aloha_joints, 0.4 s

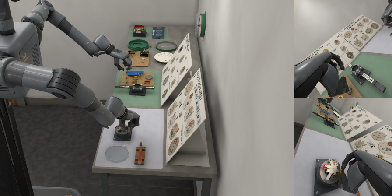R joints 91 43 -128 97 6 -9 101, 543 -11 48, 0 0 -100, 63 77 0, 2, tips 17 33 108, 25 59 110, 6 44 74, -13 40 66. L joints -31 90 -11 108 37 10 37, 490 450 115, 35 -13 -93, -87 31 -37, 9, tips 17 -28 107, 26 -64 109, 6 -43 74, -13 -40 66. Torso joints 762. Base. Camera 684 -1330 1092, -3 84 -55, 100 5 1
[-0.534, 1.575, -0.189, 1.881, 0.647, 0.171, 0.650, 0.10, 0.017, -0.028, 0.107, 0.026, -0.064, 0.109, 0.006, -0.043, 0.074, -0.013, -0.040, 0.066, 1.580, 0.749, -2.238, 1.694, 0.096, -0.164, 1.764, 0.02, 0.017, 0.033, 0.108, 0.025, 0.059, 0.110, 0.006, 0.044, 0.074, -0.013, 0.040, 0.066, 0.762, 0.000, 0.000, 0.000]

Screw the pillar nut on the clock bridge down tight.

[-0.532, 1.572, -0.193, 1.880, 0.646, 0.171, 0.649, 0.10, 0.017, -0.028, 0.107, 0.025, -0.064, 0.109, 0.006, -0.044, 0.074, -0.013, -0.040, 0.066, 1.602, 0.726, -2.250, 1.783, 0.201, -0.413, 1.912, 0.00, 0.020, 0.048, 0.100, 0.024, 0.043, 0.100, 0.006, 0.044, 0.071, -0.013, 0.040, 0.063, 0.763, 0.000, 0.000, 0.000]
